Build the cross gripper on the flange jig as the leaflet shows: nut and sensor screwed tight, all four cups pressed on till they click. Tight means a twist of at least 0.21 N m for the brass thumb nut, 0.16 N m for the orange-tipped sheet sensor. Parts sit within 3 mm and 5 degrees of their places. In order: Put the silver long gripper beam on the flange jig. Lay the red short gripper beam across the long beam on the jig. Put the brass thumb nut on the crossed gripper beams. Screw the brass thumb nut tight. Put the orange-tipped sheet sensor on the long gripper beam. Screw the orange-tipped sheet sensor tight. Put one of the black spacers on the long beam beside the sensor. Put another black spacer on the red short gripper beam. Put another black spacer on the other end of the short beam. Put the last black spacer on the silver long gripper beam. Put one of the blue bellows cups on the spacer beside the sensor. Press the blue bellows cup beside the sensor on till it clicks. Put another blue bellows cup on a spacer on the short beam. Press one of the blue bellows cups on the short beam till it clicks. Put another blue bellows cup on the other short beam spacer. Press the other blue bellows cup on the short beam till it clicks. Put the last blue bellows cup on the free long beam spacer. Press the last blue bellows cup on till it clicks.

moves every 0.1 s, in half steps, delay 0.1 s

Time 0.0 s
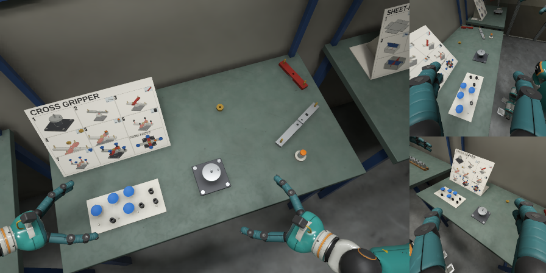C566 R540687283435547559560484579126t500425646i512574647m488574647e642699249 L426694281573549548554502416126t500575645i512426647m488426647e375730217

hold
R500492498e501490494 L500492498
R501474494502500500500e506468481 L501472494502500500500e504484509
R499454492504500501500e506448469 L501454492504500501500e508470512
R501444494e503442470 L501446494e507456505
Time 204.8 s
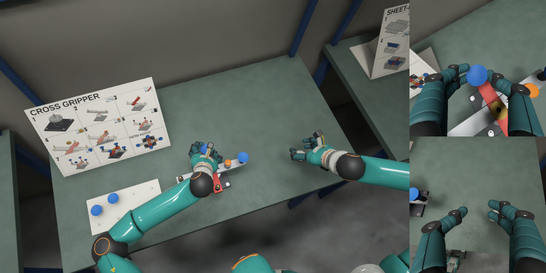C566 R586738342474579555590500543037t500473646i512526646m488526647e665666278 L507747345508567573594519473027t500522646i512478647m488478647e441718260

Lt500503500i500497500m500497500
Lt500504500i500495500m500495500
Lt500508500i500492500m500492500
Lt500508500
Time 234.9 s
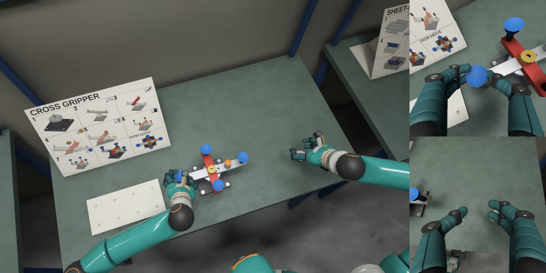C566 R586738342474579555590500543037t500473646i512526646m488526647e665666278 L485747321493570571597522487025t500521645i512480646m488478647e425717243

Lt500498500
Lt500499500m500501500
L500502500t500501500i500499500m500499500
Lt500502500i500497500m500498500
Lt500504500i500496500m500496500
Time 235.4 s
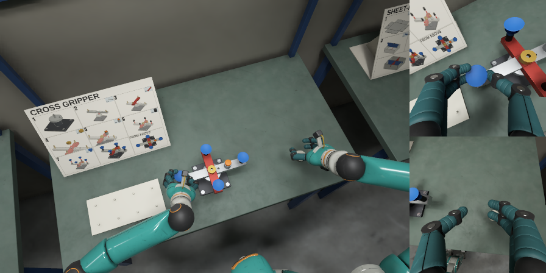C566 R586738342474579555590500543037t500473646i512526646m488526647e665666278 L485747321493570571597522487026t500522645i512480646m488478647e425717243

Lt500505500i500495500m500495500
Lt500508500i500490501m500492500
Lm500494500
Lt500505500i500494501
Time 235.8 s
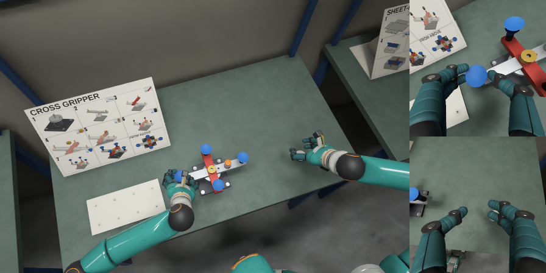C566 R586738342474579555590500543037t500473646i512526646m488526647e665666278 L485748321493570571597522487039t500529645i512473646m488471647e425717243

Lm500499500
hold
hold
L500484500
L503470499
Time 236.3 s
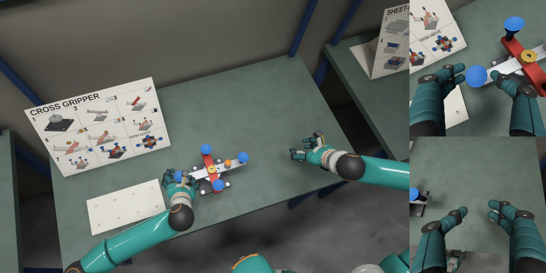C566 R586738342474579555590500543037t500473646i512526646m488526647e665666278 L485748321493570571597522487046t500532645i512469647m488469647e425717243

L509472500
L519486499
L532496499
L541504499
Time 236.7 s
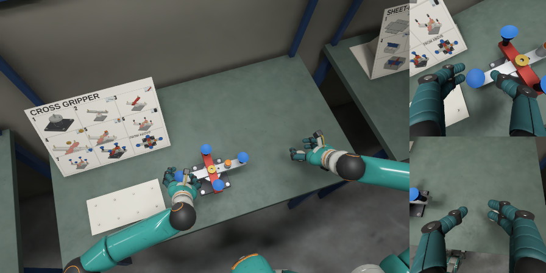C566 R586738341474579555590500543037t500473646i512526646m488526647e665666278 L488742320493570571597522487046t500532645i512469647m488469647e427715247

L528512499
L509514500
L500518500
L499522502
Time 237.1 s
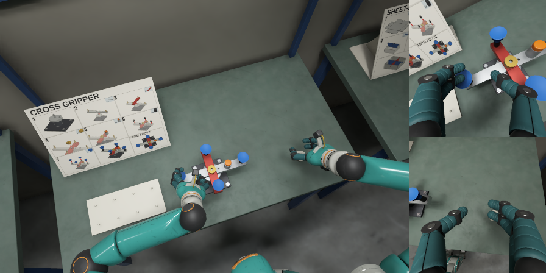C566 R586738341474579556590500543037t500473646i512526646m488526647e665666278 L493744320493570571597523487046t500532645i512469647m488468647e430717249

L499522502m500502500
Lm500503500
L497520501496500498500m500504501
Lm500505501
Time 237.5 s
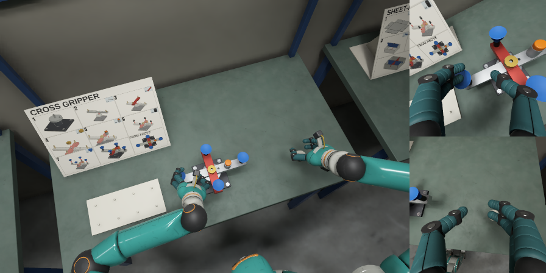C566 R586738341474579555590500543037t500473646i512526646m488526647e665666278 L493744321492569572596524488047t500532645i512469647m488466646e430717250

hold
Lm500506501
L497516501
L498504499m500507502
L494490499
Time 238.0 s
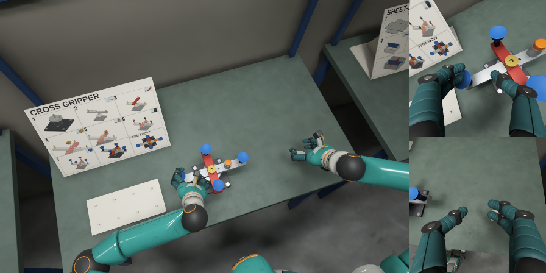C566 R586738341474579555590500543037t500473646i512526646m488526647e665666278 L493744320492570571596524487047t500532645i512469647m488467647e430717250

L473488500m500507501
L456492502m500503500
L462500500m500498499
L478510500m500496499
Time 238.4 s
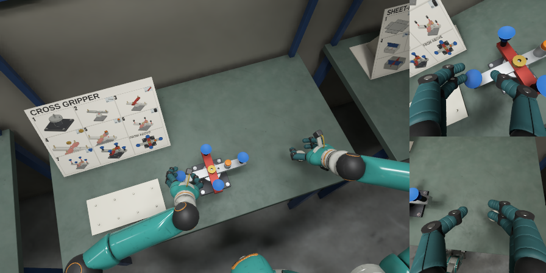C566 R586737342474579556590500543037t500473646i512526646m488526647e665666278 L487743321493570571597523487044t500532645i512469647m488473648e427715246

L493522501
L499528502
L500522500
hold
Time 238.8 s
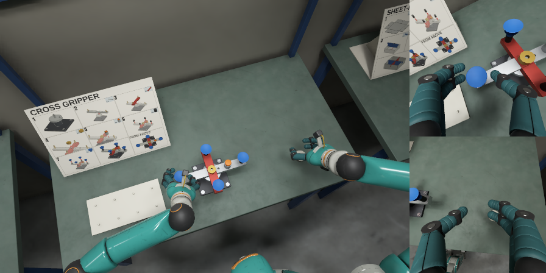C566 R586738342474579556590500543037t500473646i512526646m488526647e665666278 L485747321493570571597523487045t500532645i512469647m488469647e425717243

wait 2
L500502500t500496500i500504500m500504500
Lt500490500i500505500m500505500
L500504500t500495500i500505500m500505500
L500504500t500495500i500505500m500505500
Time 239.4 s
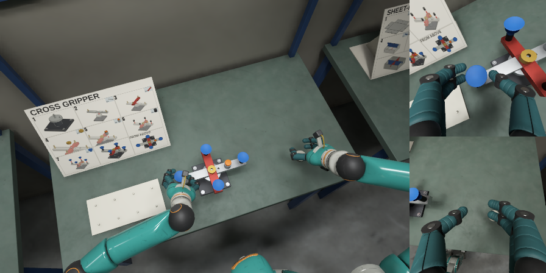C566 R586738342474579556590500543037t500473646i512526646m488526647e665666278 L485748321493570571597523487035t500525645i512473647m488473647e425717243

L500504500t500497500i500505500m500505500
Lt500499500i500501500m500501500
L500500500t500496499i500503499m500503499
L500498500t500492497i500506498m500506498
L500494500t500488496i500509497m500509497
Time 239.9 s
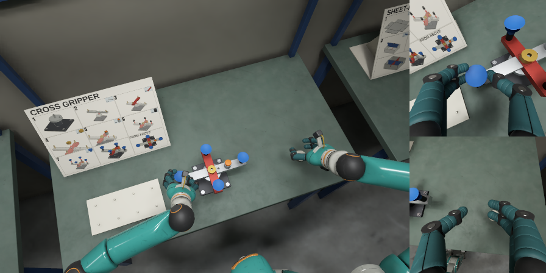C566 R586738342474579556590500543037t500473646i512526646m488526647e665666278 L485748321493570571597522487030t500523645i512476646m488476647e425718243

L500492500t500493498i500505499m500506499
L500492500t500493498m500507499
Lt500493498i500502500
Lt500491498i500503500m500508498
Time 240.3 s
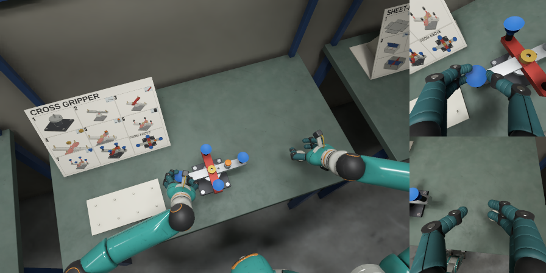C566 R586738342474579555590500543037t500473646i512526646m488526647e665666278 L485747321493571570597522487023t500521645i512483645m488478647e425717243

Lm500507498
L500496500t500494498i500500501m500505498
L502500496t500496499i500498501m500503499
L501504494t500497499m500502499
L501506494t500498499i500497500
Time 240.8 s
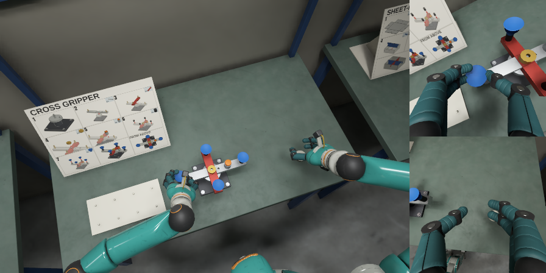C566 R586737342474579556590500543037t500473646i512526646m488526647e665666278 L485747320493570571597522487023t500520645i512482646m488478647e425717243

Lt500500499i500497500m500502499
L500504500
L499504502t500500501i500497501m500502500
Lt500498500i500500501m500503499
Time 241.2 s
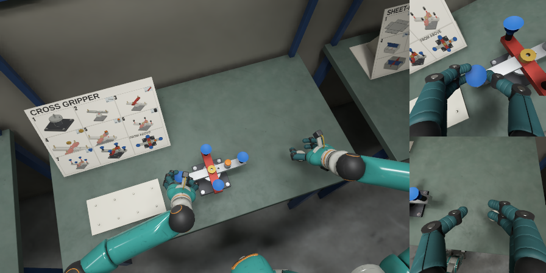C566 R586738341474579555590500543037t500473646i512526646m488526647e665666278 L485748320493570571597522487025t500521645i512480646m488477647e425718243

Lt500495499i500502500m500505499
hold
Lt500496499
Lt500498500i500501500m500503500
L499502502t500499500i500501500m500501500
L499500502t500501500i500499500m500499500
Lt500502500i500497500m500498500
Lt500504500i500496500m500496500
Lt500505500i500494500m500495500
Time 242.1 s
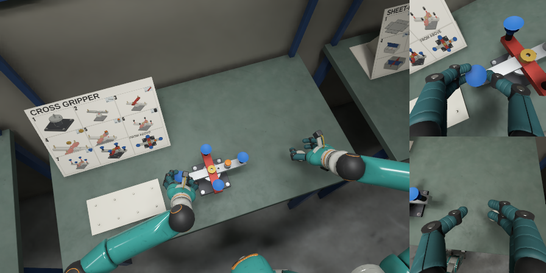C566 R586738342474579555590500543037t500473646i512526646m488526647e665666278 L485748320493570571597522487026t500522645i512480646m488476647e425718243

Lt500510500i500489501m500491500
Lt500508500i500492501m500495500
hold
hold
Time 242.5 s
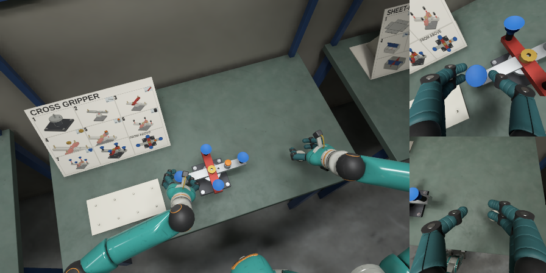C566 R586738342474579555590500543037t500473646i512526646m488526647e665666278 L485748320493570571597522487042t500530645i512471647m488469647e425717243

Li500499500
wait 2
L500476500t500508500i500492500m500492500
L496454498t500517500i500483500m500484500
L473450495497494496500m500484500
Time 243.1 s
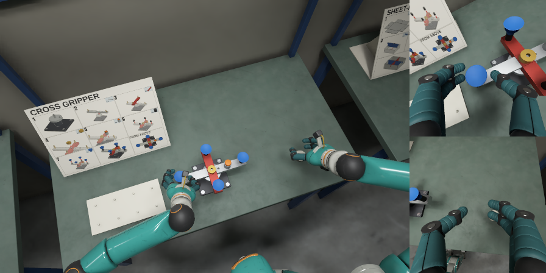C566 R586738342474579555590500543037t500473646i512526646m488526647e665666278 L485744320493570571597522487052t500535645i512466647m488466647e424715243

L448460491496488491500t500511500
L421476483495484488500
L404490472494482486500e454468420
L399496456494480486500i500499500e454462402
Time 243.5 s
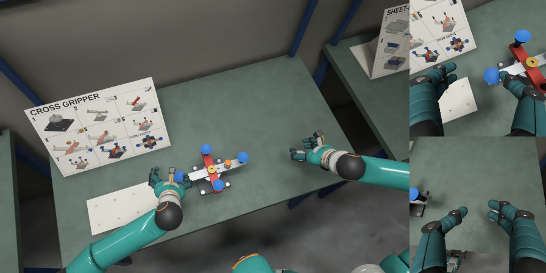C566 R586738342474579555590500543037t500473646i512526646m488526647e665666278 L475737318492573568598517494078t500548646i512453647m488453647e419710236

L404496441494480486500
L414494428494480486500
L427496424493482487500
L442496443496486491500
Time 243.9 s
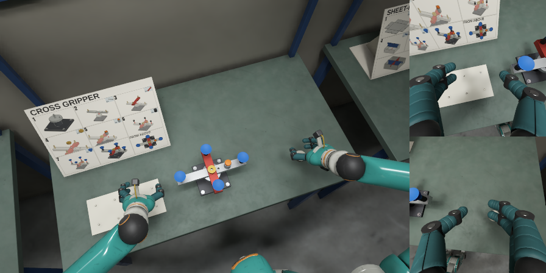C566 R586738341474579555590500543037t500473646i512526646m488526647e665666278 L454736306490577563599506509079t500549646i512453647m488452647e410700213

L456498468497490494500
L475500487
hold
hold
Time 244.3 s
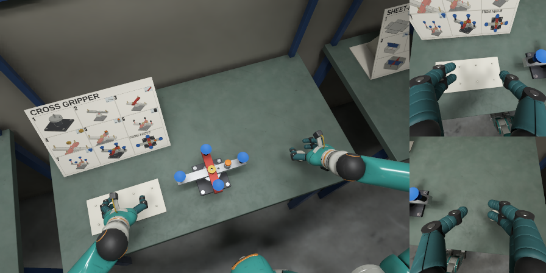C566 R586738341474579555590500543037t500473646i512526646m488526647e665666278 L444736297490579561599501516079t500549646i512453647m488452647e410692198

hold
hold
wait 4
L500500500501500498500
hold
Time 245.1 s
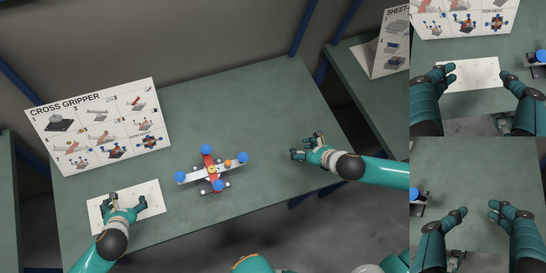C566 R586738342474579555590500543037t500473646i512526646m488526647e665666278 L444736297490579561599501516079t500549646i512453647m488452647e410692199

hold
hold
hold
hold
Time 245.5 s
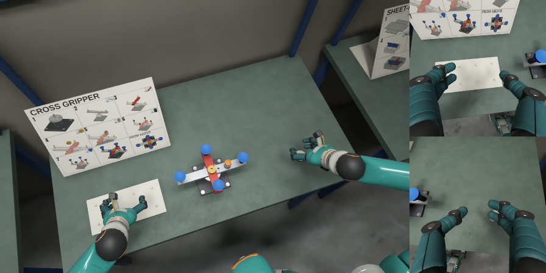C566 R586738342474579555590500543037t500473646i512526646m488526647e665666278 L444736297490579561599500516079t500549646i512453647m488452647e410692198

hold
hold
hold
hold
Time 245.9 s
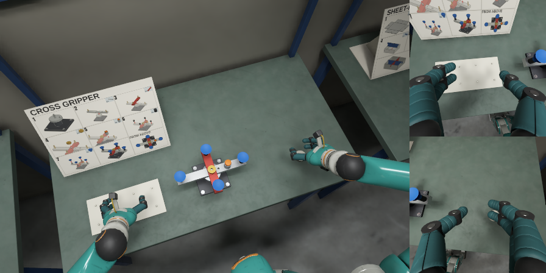C566 R586738342474579555590500543037t500473646i512526646m488526647e665666278 L444736297490579561599500516079t500549646i512453647m488452647e410692198

done
